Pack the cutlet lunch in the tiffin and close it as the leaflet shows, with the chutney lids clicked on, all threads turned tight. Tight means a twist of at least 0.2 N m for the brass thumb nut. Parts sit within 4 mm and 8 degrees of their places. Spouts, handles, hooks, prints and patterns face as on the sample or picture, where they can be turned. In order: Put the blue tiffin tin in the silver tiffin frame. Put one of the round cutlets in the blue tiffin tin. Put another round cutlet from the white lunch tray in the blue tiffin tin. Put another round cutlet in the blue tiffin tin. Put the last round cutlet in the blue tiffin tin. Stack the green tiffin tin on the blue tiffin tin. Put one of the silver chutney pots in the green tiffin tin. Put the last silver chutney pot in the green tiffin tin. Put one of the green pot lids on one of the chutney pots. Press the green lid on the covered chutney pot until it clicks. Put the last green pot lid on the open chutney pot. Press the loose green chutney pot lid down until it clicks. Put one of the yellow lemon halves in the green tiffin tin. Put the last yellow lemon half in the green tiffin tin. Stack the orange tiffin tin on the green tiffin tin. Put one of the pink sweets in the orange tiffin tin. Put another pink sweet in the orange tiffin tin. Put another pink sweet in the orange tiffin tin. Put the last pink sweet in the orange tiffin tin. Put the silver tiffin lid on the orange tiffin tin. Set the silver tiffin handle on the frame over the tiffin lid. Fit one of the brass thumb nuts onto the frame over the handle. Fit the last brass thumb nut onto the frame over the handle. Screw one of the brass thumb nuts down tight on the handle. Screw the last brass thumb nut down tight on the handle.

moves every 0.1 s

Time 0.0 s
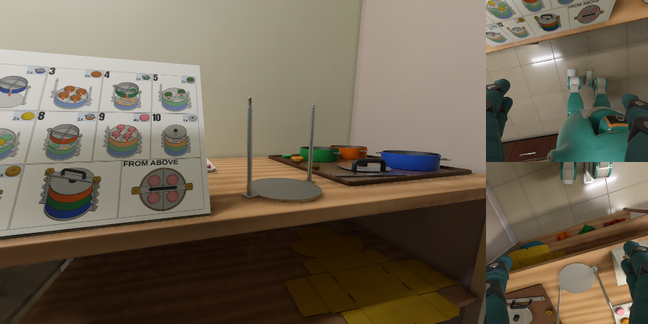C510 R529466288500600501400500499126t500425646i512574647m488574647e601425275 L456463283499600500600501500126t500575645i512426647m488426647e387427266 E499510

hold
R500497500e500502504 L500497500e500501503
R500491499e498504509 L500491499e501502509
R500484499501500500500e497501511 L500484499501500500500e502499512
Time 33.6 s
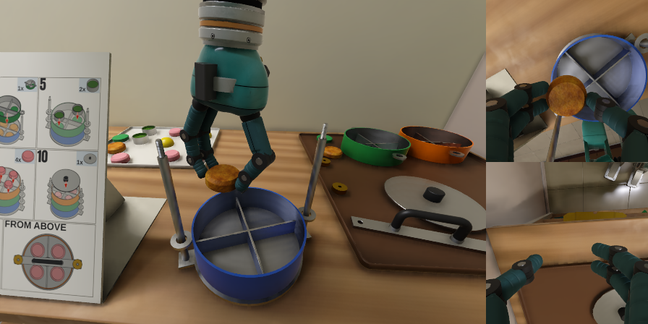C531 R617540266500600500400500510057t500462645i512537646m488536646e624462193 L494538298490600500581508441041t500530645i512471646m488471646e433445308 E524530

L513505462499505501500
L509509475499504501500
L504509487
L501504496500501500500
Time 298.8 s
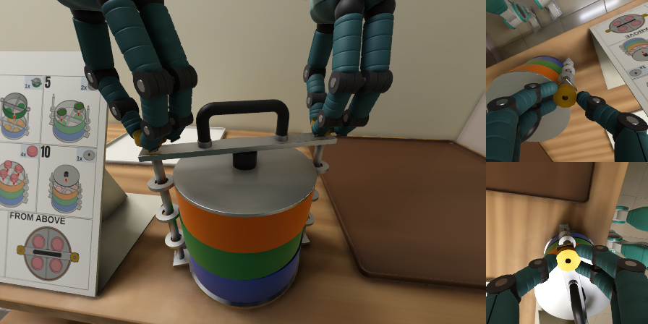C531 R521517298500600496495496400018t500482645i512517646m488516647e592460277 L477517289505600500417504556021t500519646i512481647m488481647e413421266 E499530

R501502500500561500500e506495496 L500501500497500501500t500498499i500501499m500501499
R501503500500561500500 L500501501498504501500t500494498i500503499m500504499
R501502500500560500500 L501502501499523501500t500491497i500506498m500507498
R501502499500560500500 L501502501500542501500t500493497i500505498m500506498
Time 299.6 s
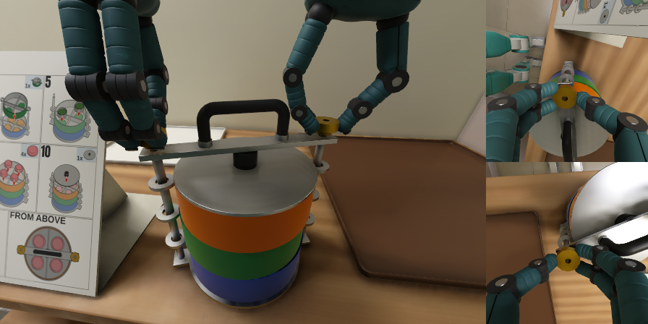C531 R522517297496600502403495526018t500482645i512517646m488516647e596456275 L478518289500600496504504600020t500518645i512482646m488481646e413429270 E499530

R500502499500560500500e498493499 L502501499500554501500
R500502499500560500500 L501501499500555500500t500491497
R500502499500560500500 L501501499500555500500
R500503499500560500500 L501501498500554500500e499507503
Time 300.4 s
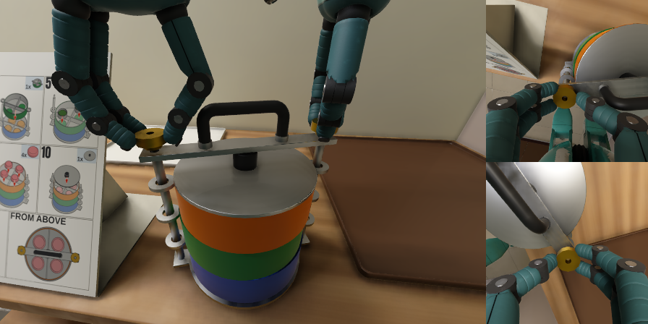C531 R521517297501600504544496590018t500482645i512517646m488516647e593451276 L479518288496600500600504492019t500518645i512482646m488481646e412436273 E499530

R500502500500561499500 L500501498500554500500
R500502501500560499500e493494502 L499501498500554500500
R500503501500560500500 L499501498500555500500
R500502501500557500500 L499501499500555500500e493506499
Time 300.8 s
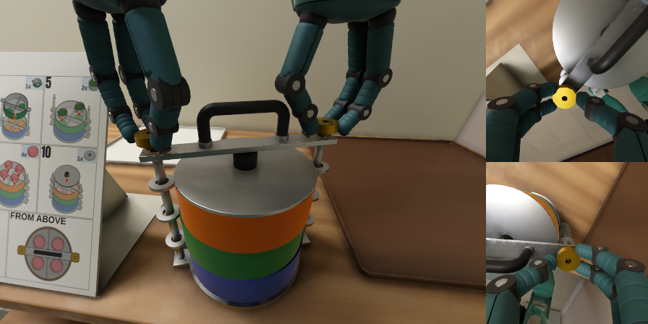C531 R521517297504600501597496524018t500482645i512517646m488516647e590449276 L478518288497600503564504423019t500518645i512482646m488481646e409439273 E499530

R500502501500536499500 L499501499500554500500
R500502500500514499500 L498501499500554500500
R500502500500503500500 L498501499500555500500e492506499
L498501500500554500500
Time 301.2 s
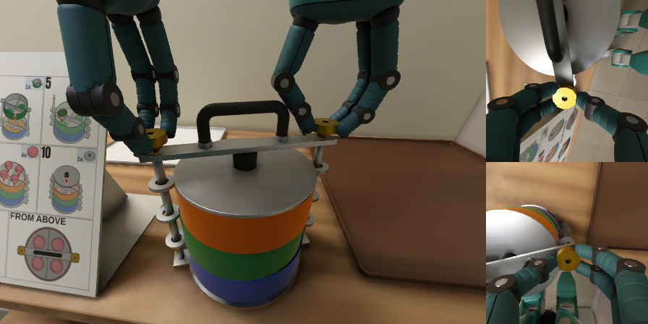C531 R521517297504600500600496502018t500482645i512517646m488516647e590448276 L478518288501600504488504401019t500518645i512482646m488481646e406442273 E499530

L498501500500554500500
L498501500500554500500e494507499
L499501501500554500500
L499501501500551500500
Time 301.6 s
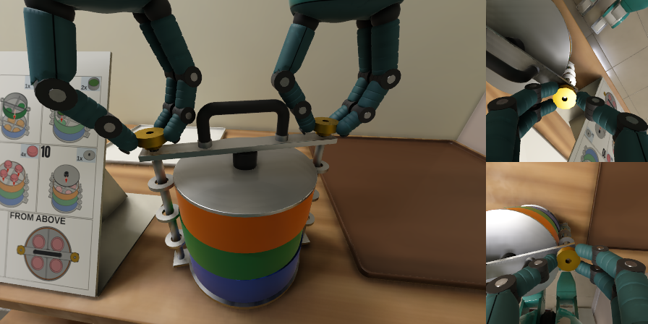C531 R521517297504600500600496502018t500482645i512517646m488516647e590448276 L477518288504600503421505439019t500518645i512482646m488481646e403445272 E499530

L499501501500532500500
L500501500500512500500
hold
hold
L500500500t500493498i500505499m500506499
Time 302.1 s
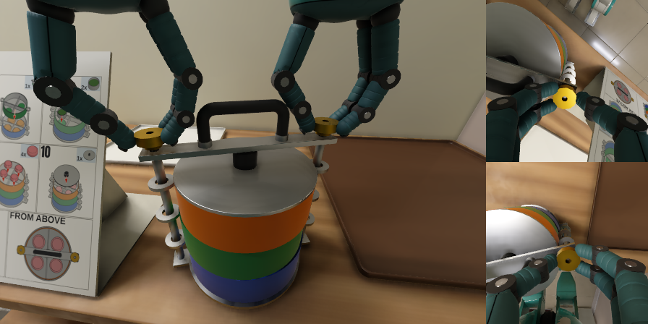C531 R521517297504600500600496502018t500482645i512517646m488516647e590448276 L477518288504600502411505455019t500518645i512482646m488481646e402447272 E499530

L500499500499495500500t500498499i500502499m500502499
L501496500498475499500t500501500i500499500m500499500e501493498
L501493500497454498500t500502500i500498500m500498500e501489497
L501491500497444499500e501488496
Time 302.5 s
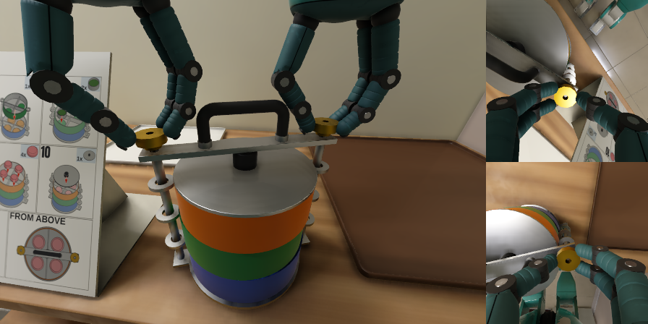C531 R521517297504600500600496502018t500482645i512517646m488516647e590448276 L478516288505600501432504427022t500519645i512481646m488480646e403444272 E499530

L500494500497441499500m500501500e502490497
L501495500497441499500t500501500m500501500e502489497
Rt500507498i500494498m500494498 L501500500496441499500t500501500e503492499
R500500500499500503500t500502499i500498499m500498499 L501500501497441499500t500501500
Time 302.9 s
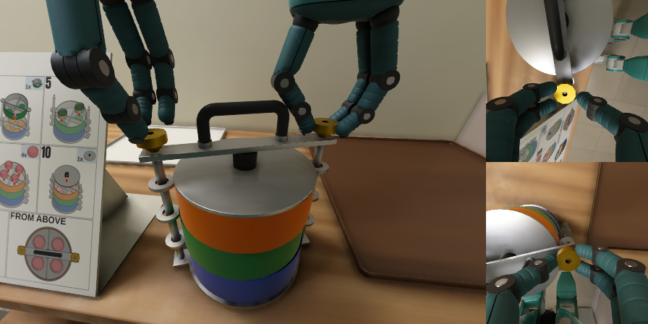C531 R521517297504600500600496502018t500482645i512518646m488516647e590448276 L478515288505600501512500401024t500521645i512480647m488480646e404440271 E499530

R500497500499496506500t500499500i500501500m500501500 L501500501497441499500t500501500m500499500
R500494500499476507500t500498500i500502500m500502500 L501500500497441499500e504490498
R500492500501454506500t500498500m500502500 L500500501497441500500
R501492499502443504500e507503497 L501500501497441499500
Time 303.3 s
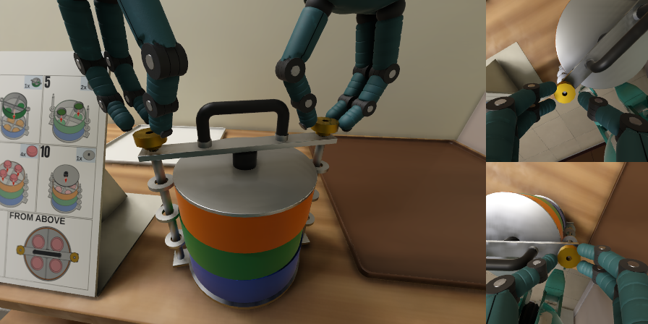C531 R521515297496600499593504536023t500480645i512520647m488520647e594450275 L478514288505600501584496445025t500521645i512480647m488479646e405436270 E499530

R501493500502440502500e503502498 L501500501497441499500
R501496500502440501500m500501500e501504500 L500500501497441499500
R501499499503440501500e501506501 L500500501497441499500
R501501499503440501500t500499500 L499501501496441499500
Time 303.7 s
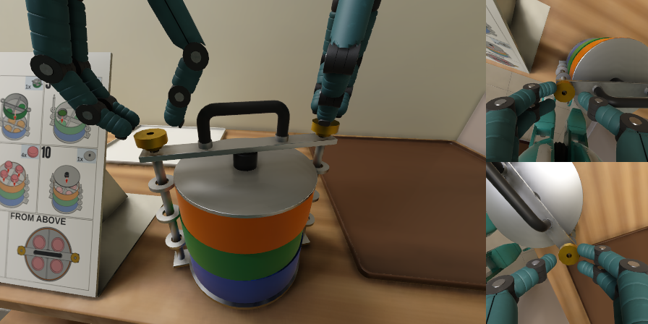C531 R521513297494600499531503595024t500479645i512520647m488520647e596452274 L478515288505600501595495530025t500521645i512480647m488479646e407432269 E499530

R501500500503441501500 L499500501497441499500e506490497
R501500500503441500500i500501500 L499502501497442499500
R501501501503440500500 L500503500497442499500
R501501501502440501500 L499505501496441499500e507490498
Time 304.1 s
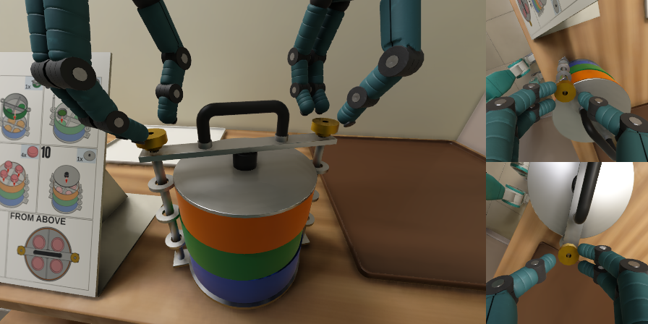C531 R522513297495600499446498584025t500478645i512521647m488520647e596455275 L478515289505600501539497592025t500522645i512480647m488479646e409429268 E499530

R501500501502441501500e501504500 L499506501497441499500e508488497
R501500501503441501500 L499506500497441499500e508490497
R500500501503440501500 L499504499497445499500t500496500m500504500e508490497
R500502501503440501500 L499504500496465501500t500495500
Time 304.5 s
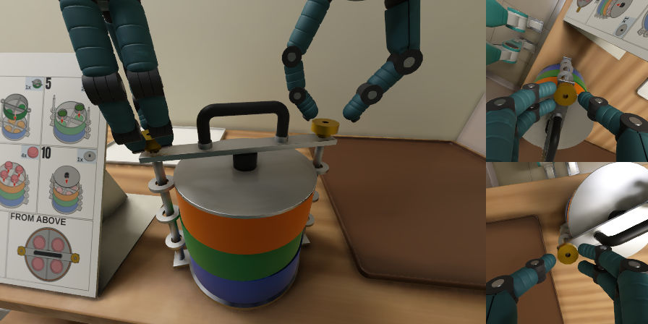C531 R522513297495600499401495511026t500478645i512521647m488520647e596457275 L478518289505600501456501590024t500521645i512479647m488479646e412424266 E499530

R500501502503440501500 L500502501496487502500m500504500
R500501501503440501500 L501500501497498502500t500499499i500502499m500501499
R499503500503441500500e498504501 L500501500497504501500t500496498i500505499m500505498
R499505500503441501500 L501501500499524501500t500492497i500507498m500507497
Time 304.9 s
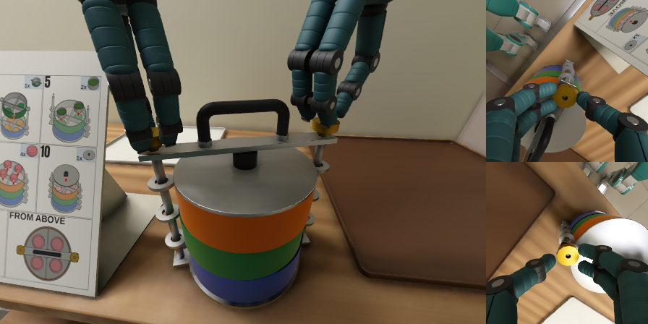C531 R522514298495600499429496430026t500478645i512521647m488520647e596460275 L478518289503600496447504585021t500519645i512480646m488481646e414424268 E499530

R499505501503441501500 L501501500500544501500t500491497i500507498m500507498
R499507501503440501500 L501501500500554501500m500508498
R499506500502444500500t500503501i500496500m500495500e498504501 L501501500500556500500
R499503500500465498500t500504501i500495500m500494500 L501501500500556500500t500493498i500505499m500506499
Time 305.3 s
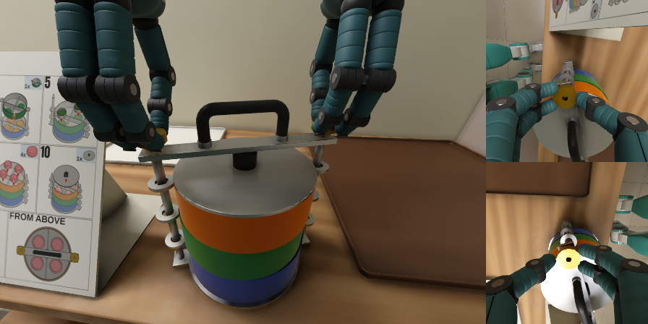C531 R521516298495600499506499400025t500479645i512521647m488520647e596463276 L478518289499600496517504598019t500518645i512482646m488481646e413430270 E499530

R499501500499487497500t500504500i500495500 L501501499500556500500e500508504
R499501501498498496500t500501500i500499500m500498500 L501501499500556500500t500492498m500507498
R500501501498504497500t500505498i500497499m500496498 L501501499500556500500t500491497i500506498
R500501501499523498500t500508497i500494498m500493497 L501501499500556500500
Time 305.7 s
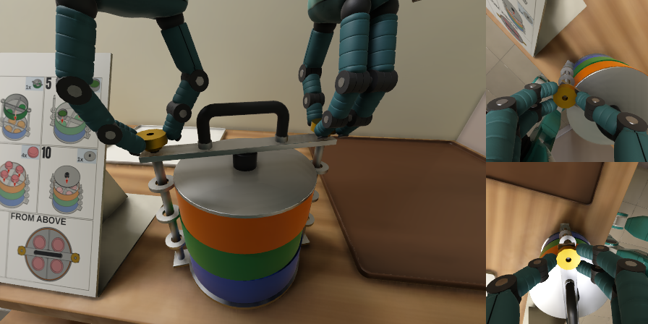C531 R521517298500600496516496401021t500481646i512519647m488518648e593463277 L479518289497600497584504554019t500518645i512482646m488481646e413434272 E499530

R501501500500543499500t500510496i500492497m500491496 L500501499500556500500t500492497e498506502
R502501500500552500500 L500501499500556500500
R502501500500554500500t500506498i500495498m500494498 L500501499501556500500
R502500499500555500500e505494497 L500501499501556500500e495506501
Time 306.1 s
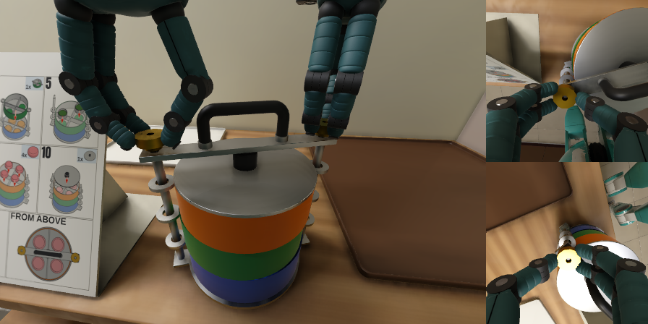C531 R521517298497600496448496415018t500482645i512518646m488517647e594462277 L479518288496600501596504474019t500518645i512482646m488481646e411437273 E499530

R501500499500555499500 L499501499500556500500
R501501499500555500500 L499501499500556500500
R501500499500555500500t500508497i500494498m500493498 L499501499500556500500e493506499
R501500498500555500500t500506498i500495498m500494498 L499501499500556500500
